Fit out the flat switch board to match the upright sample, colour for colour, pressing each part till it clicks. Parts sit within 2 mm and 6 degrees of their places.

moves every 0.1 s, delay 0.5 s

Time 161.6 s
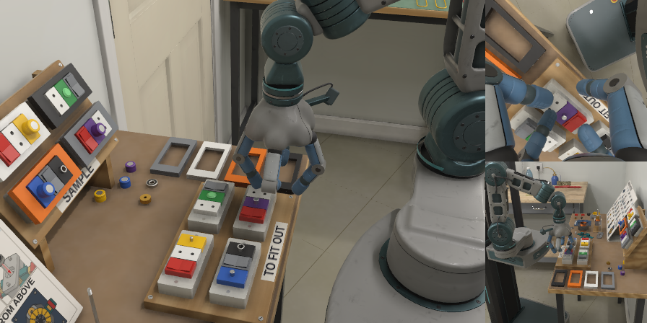C536 R511637415500600500477500403048t500467629i533500658m500534627r467500658e575538415

hold
hold
hold
hold
hold
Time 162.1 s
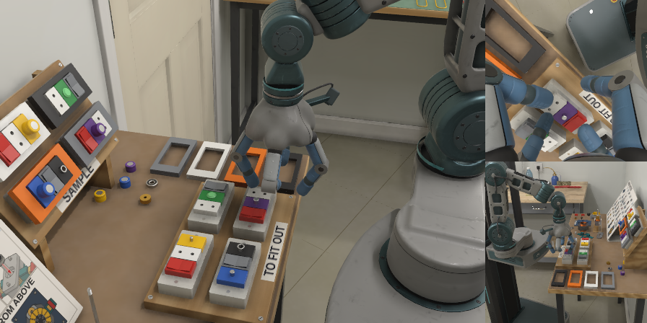C536 R512637415500600500477500403048t500467629i541500658m500534627r459500658e575538415

R504502506
R508506514
R515510526
R521513535
R525515540
R525516541
R522515537
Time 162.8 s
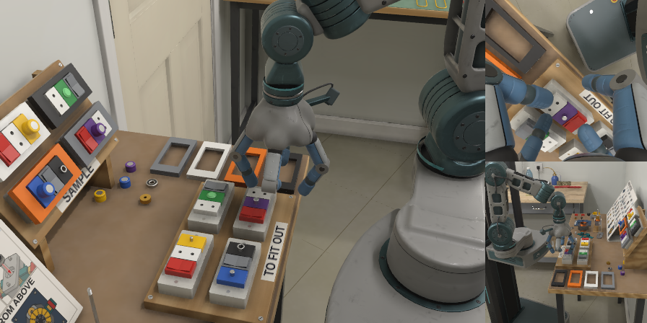C536 R512638416500600500477500403048t500467629i543500658m500534627r457500658e575538415

R518512532
R514508523
R509505515
R504503507
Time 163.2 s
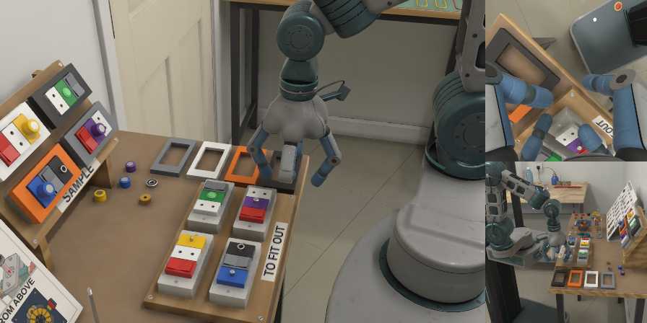C536 R520643429500600500477500403048t500467629i543500658m500534627r457500658e578538415

R501501502
hold
hold
R501504500
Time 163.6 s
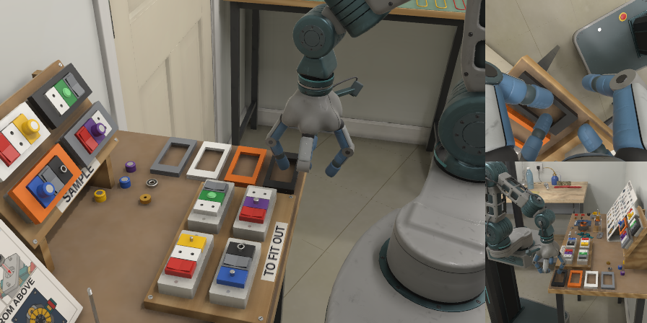C536 R528648443500600499477499403048t500467629i543500658m500534627r457500658e578538416

R501508500
R501509500
R501507500
R504504499
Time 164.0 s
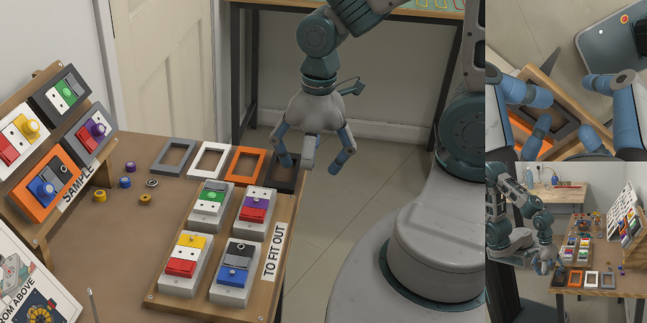C536 R529649445500600500477500403048t500467629i543500658m500534627r457500658e578538417

R508501498
R510500497
R510500497
R505498499
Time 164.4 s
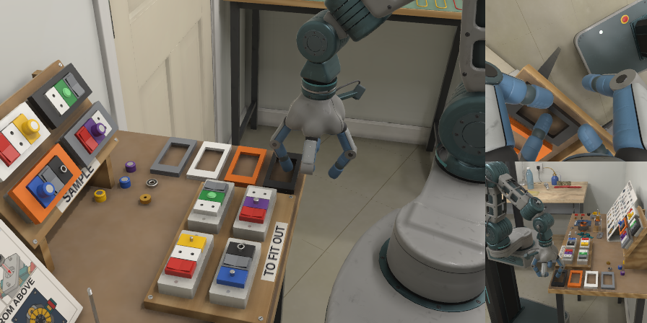C536 R529651445500600500477500403048t500467629i543500658m500534627r457500658e576538418

R502496500
R500492500
R499488500
R493489501
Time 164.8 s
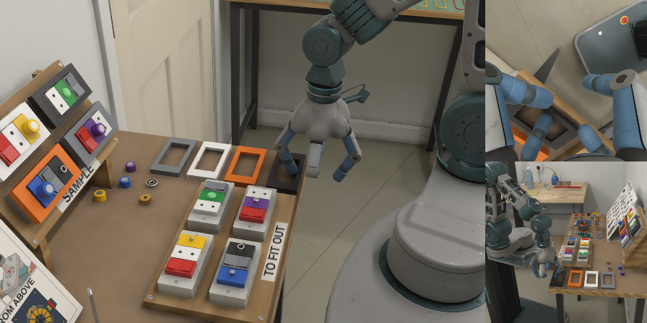C536 R532652444500600500477500403048t500467629i543500658m500534627r457500658e578538417

R485494504
R475496506e484505508
R471496507
R475496505
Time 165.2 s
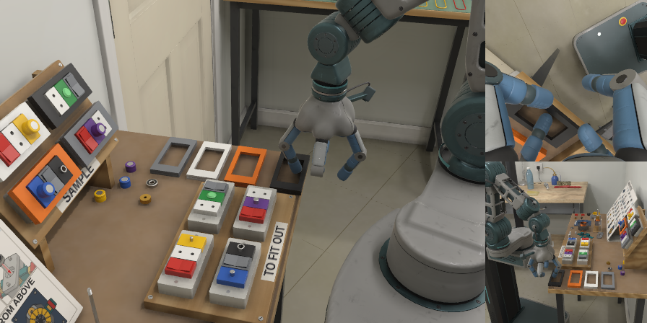C536 R533651444500600500477500403048t500467629i543500658m500534627r457500658e580538415

R483497504
R492498502
hold
R500500500
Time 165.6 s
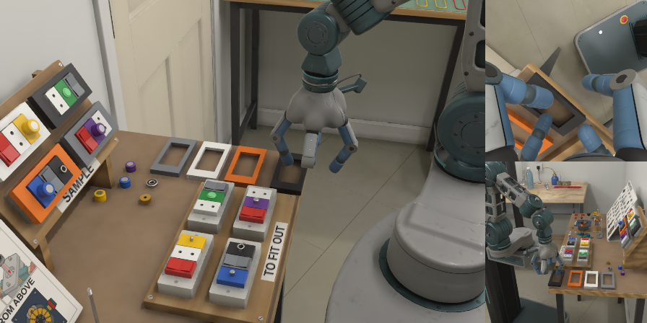C536 R528647445500600500477500403048t500467629i543500658m500534627r457500658e578538417

hold
hold
R500506500
R500513500500501500500
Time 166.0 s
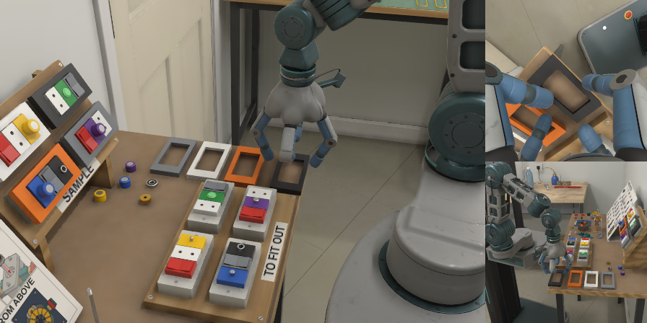C536 R520646447500600500477500403048t500467629i543500658m500534627r457500658e572539419

R500516500
R500514500
R500508500
R500503500
hold
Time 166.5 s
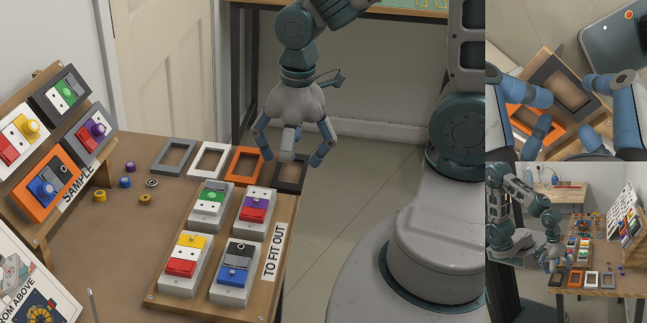C536 R520647447500600500477500403048t500467629i543500658m500534627r457500658e572540419

hold
Ri495500501r505500501
hold
Ri495500500
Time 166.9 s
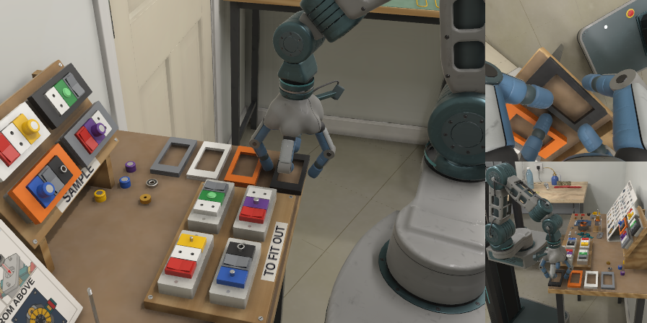C536 R520652447500600500476500403048t500467629i543500658m500534627r457500658e568540421

Ri493500499r506500500
Ri493500499r507500499
Rr507500499
Ri493500499r508500498
Ri492500498r509500498
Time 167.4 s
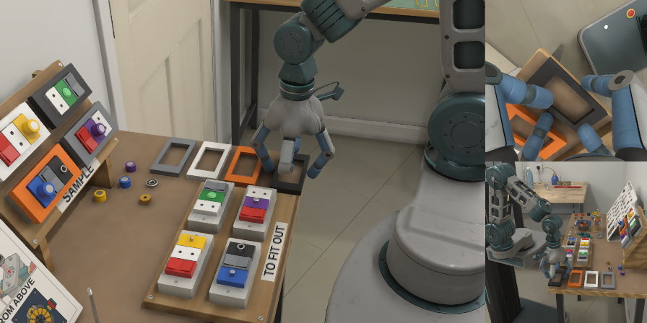C536 R520652447500600500476500403048t500467629i540500658m500534627r460500658e569540421

Ri491500498
hold
Rr509500497
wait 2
R500491500
R500481499
R496467496500500499500
R490460492500500498500
R478467482501500498500
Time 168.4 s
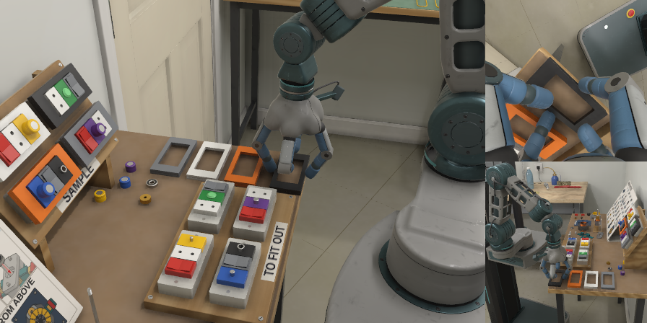C536 R520652447500600500476500403048t500467629i537500659m500534627r463500659e569540421

R466481471501499497500
R459493465500499497500
R457500463500499497500
R458502463500499497500
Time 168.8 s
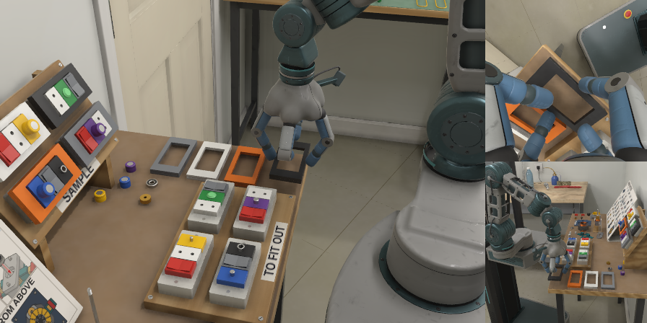C536 R519642446501600500476501403048t500467629i537500659m500534627r463500658e573539419

R458502463
R461502467500500499500
R468502472500500499500
R477503480
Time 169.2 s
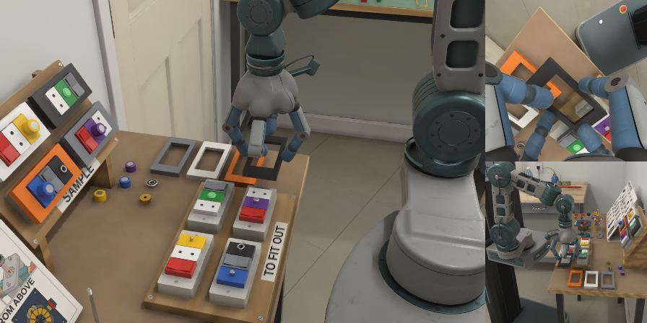C536 R505635434504600502477503403048t500467629i537500659m500534627r463500658e568539418

R486503487
R494502494
hold
hold
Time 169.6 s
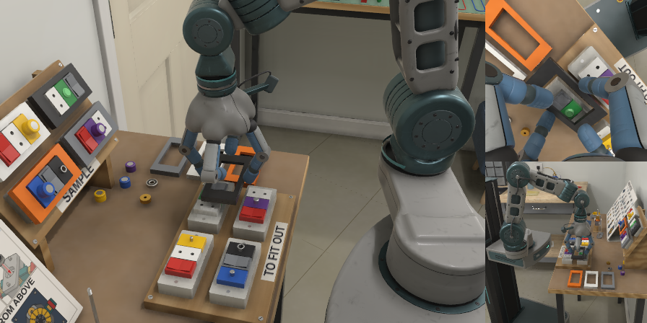C536 R489636420507600502478504403048t500467629i537500659m500534627r463500658e551540417

hold
hold
R499505500500500499500
R499509501
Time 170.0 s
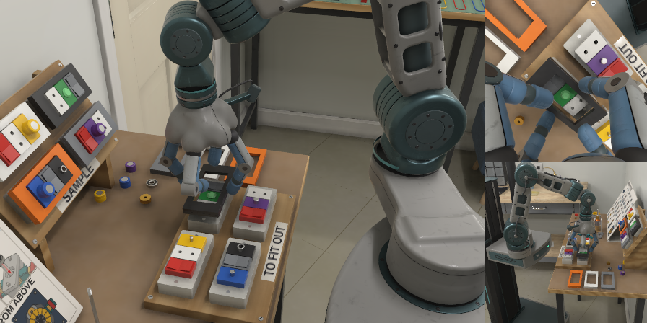C536 R483637415508600502478504403048t500467629i537500659m500534627r463500658e543541416

R499509500500500499500
R501506500
R502503501
R502501502
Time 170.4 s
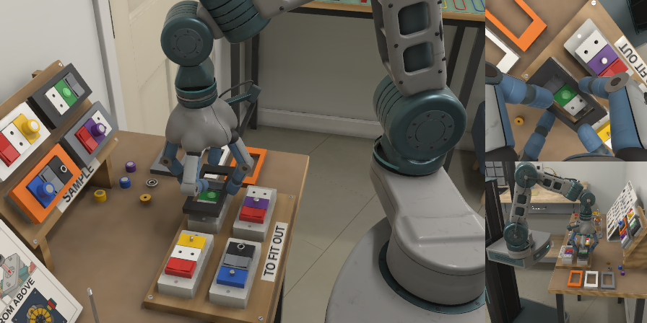C536 R483637415507600502478504403048t500467629i537500659m500534627r463500658e544541416

R502501501499500503500
R502503500499500505500
R501504500499500505500
R500504500498500504500
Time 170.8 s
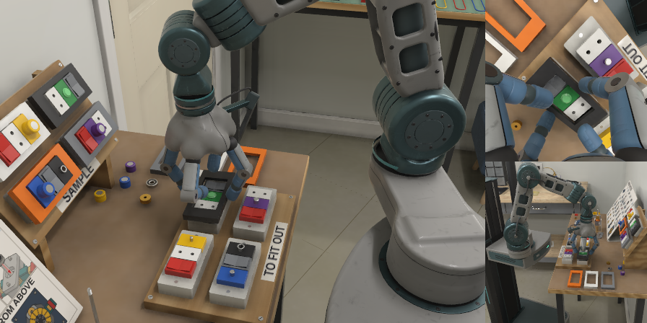C536 R483641415509600502478504403048t500467629i537500659m500534627r463500658e541542416

R500503500499500503500
hold
hold
hold
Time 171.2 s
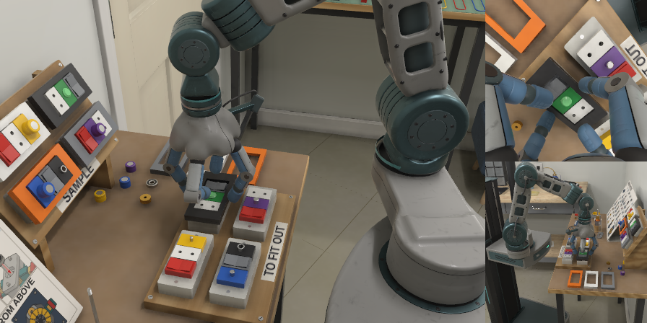C536 R484642415504600501478502403048t500467629i537500659m500534627r463500658e544541416

R500506500i488500497r512500498
R500510500i483500495r514500497
R500508500i482500494r515500497
Rr516500496
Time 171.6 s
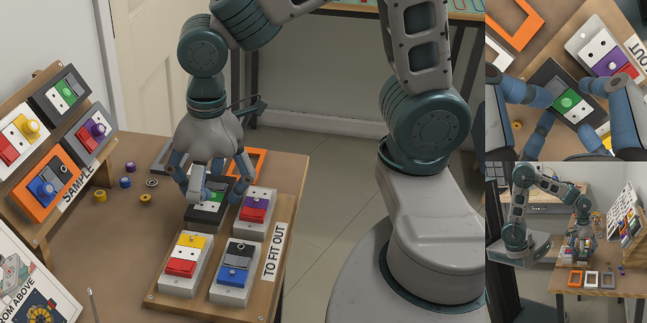C536 R484643415501600500478500403048t500467629i537500659m500534627r463500658e546541417

R500501500r517500495
R500499500i482500494r518500494
R500499500
hold
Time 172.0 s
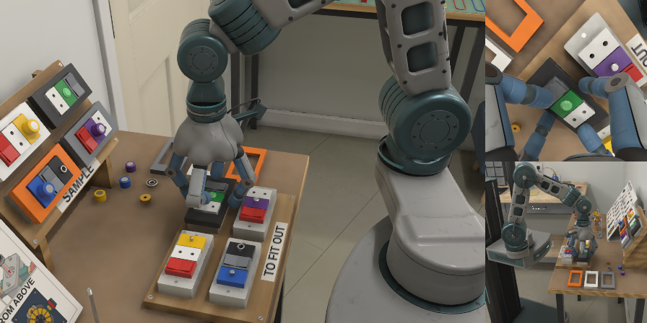C536 R484644415501600500478500403048t500467629i537500659m500534627r464500659e545541417

hold
Ri511500500r488500500
Rr489500500
Ri511500499r489500499
hold
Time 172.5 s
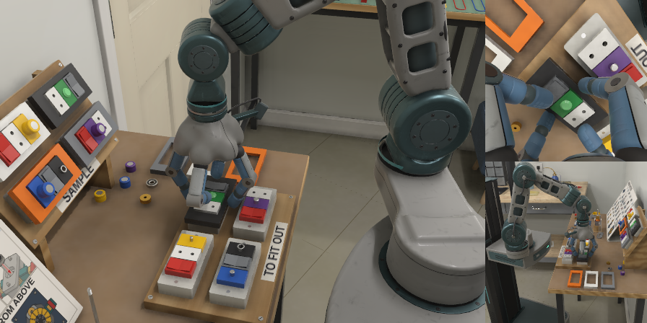C536 R484644415501600500478500403048t500467629i536500659m500534627r464500659e545541417

R500500500r501500500
Ri503500501r503500500
Ri501500502r504500500
Ri499500502
Ri498500502
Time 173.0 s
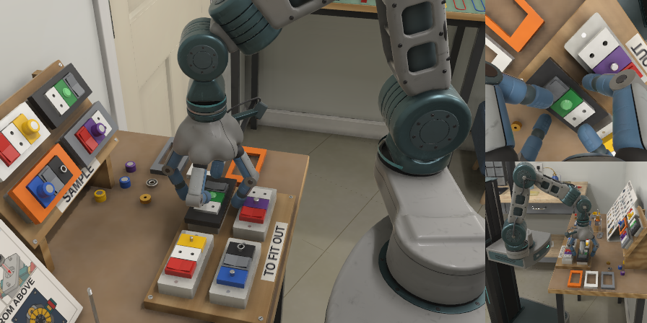C536 R484644415501600500478500403048t500467629i544500658m500534627r454500659e545541417

Ri497500502
hold
Ri499500500
Ri501500498
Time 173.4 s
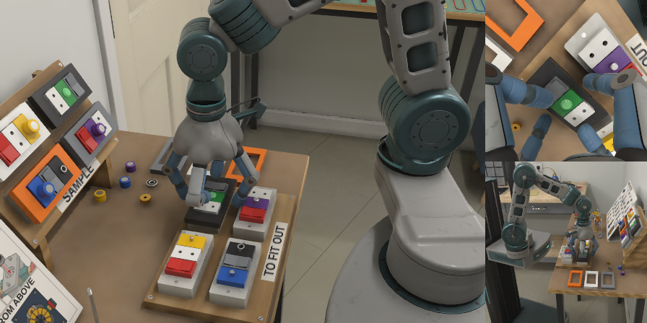C536 R484644415501600500478500403048t500467629i544500658m500534627r456500658e545541417

R500496500
R500489500i502500498r500500499
R504484505
R511482514
R519488525
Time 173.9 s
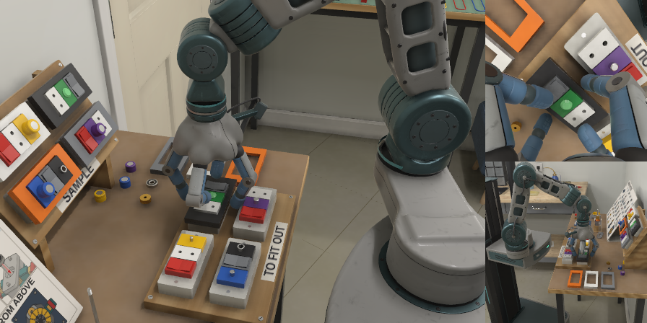C536 R484644415501600500478500403048t500467629i541500660m500534627r457500658e545541417

R526498533
R530506537
R532509539
R532509539
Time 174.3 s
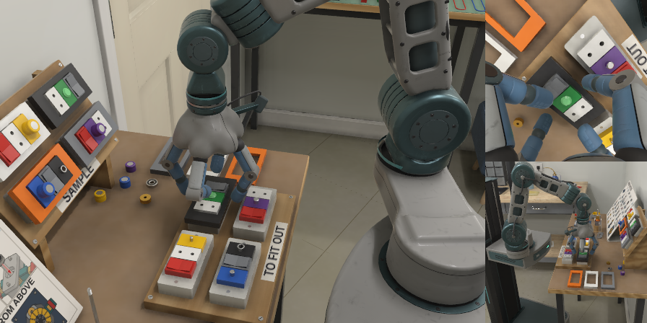C536 R484640416501600500478500402048t500467629i543500658m500534627r457500658e547541417

R531510538500500501500
R527512534
R522515528e509504506
R514515518
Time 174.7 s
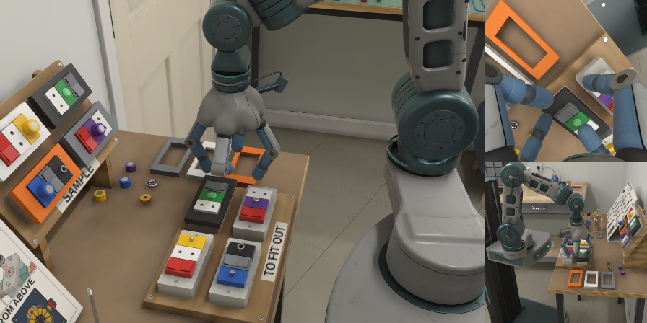C536 R494638428501600500478500402048t500467629i543500658m500534627r457500657e557540419

R508514508
R502510502
R500505500
R500501500
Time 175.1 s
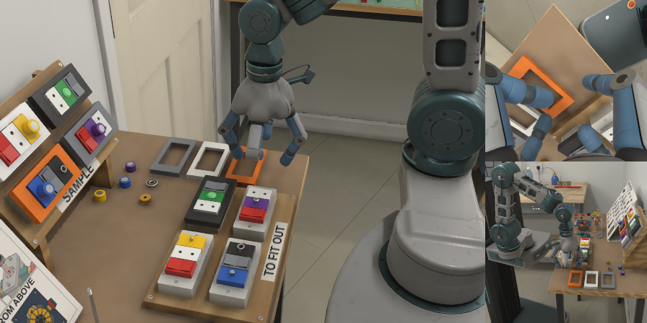C536 R507643444500600499478499402048t500467629i543500658m500534627r457500657e564540421

hold
hold
R501504500
R501508500
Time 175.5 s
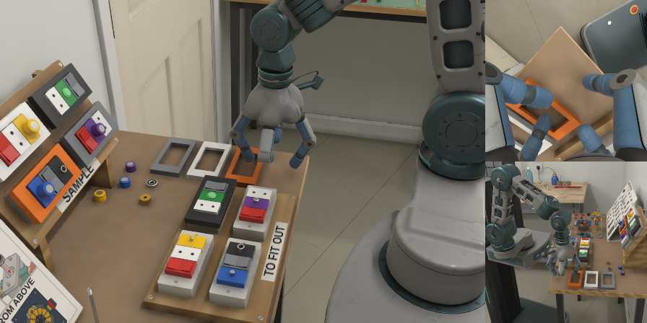C536 R511648449500600499478499402048t500467629i543500658m500534627r457500657e563541423

R501509500
R501507500
R505503498
R509501498
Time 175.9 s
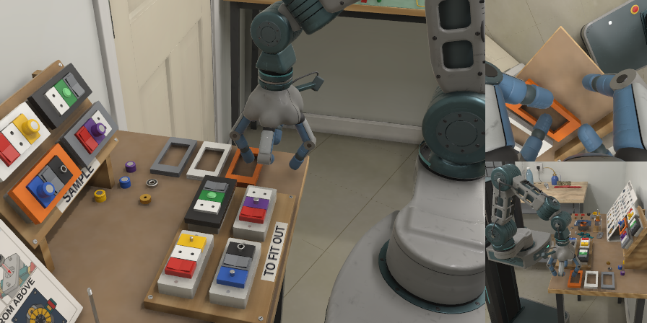C536 R511649449500600500478500402048t500467629i543500658m500534627r457500657e563541423

R510500498
R509500498
R505498498
R502496499
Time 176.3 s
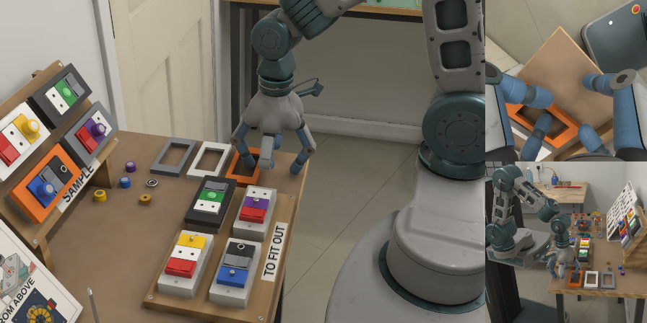C536 R511652449500600500478500402048t500467629i543500658m500534627r457500657e562542424

R500492500
R498488501
R493489502
R485494503
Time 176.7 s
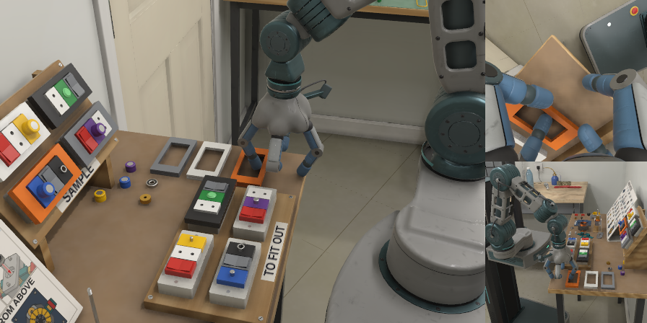C536 R515652448500600500478500402048t500467629i543500658m500534627r457500657e565541423

R476496505
R471495507
R475496506
R483498504
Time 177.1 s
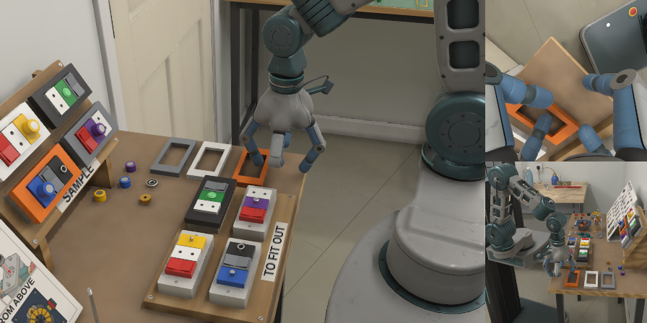C536 R515649448500600500478500402048t500467629i543500658m500534627r457500657e567540422

R492499502
R497499501
hold
hold
